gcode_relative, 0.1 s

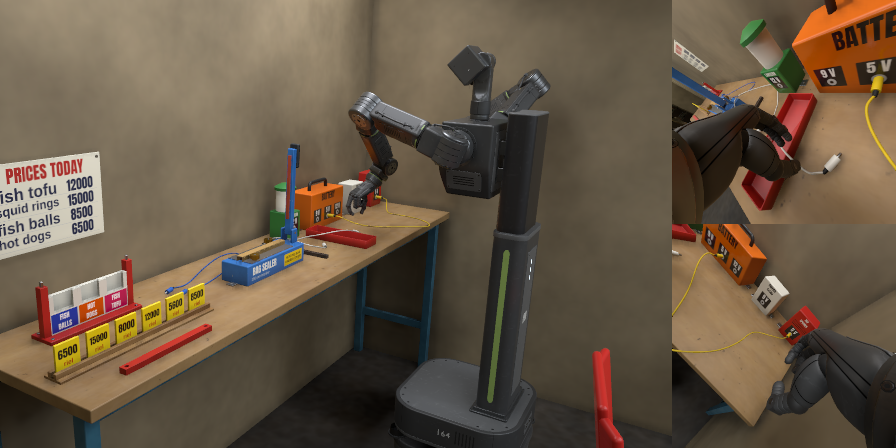R 319 -448 210, 0 0 -100, 98 18 0, 17, tips 14 19 90, 14 60 91, 5 37 62, -8 34 55, -18 33 50. L 460 45 93, 4 -3 -100, -56 -83 0, 26, tips 13 -20 104, 20 -58 106, 5 -59 105, -8 -34 56, -18 -33 50. Base. Camera -554 1970 627, 48 -84 -26, -86 -50 4

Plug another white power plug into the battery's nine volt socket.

T1 G91 G1 X0.0 Y0.0 Z0.0 A0.0 B0.0 C0.0 S17.2
T2 G91 G1 X-1.2 Y-0.4 Z-3.2 A0.4 B-0.1 C0.6 S26.5
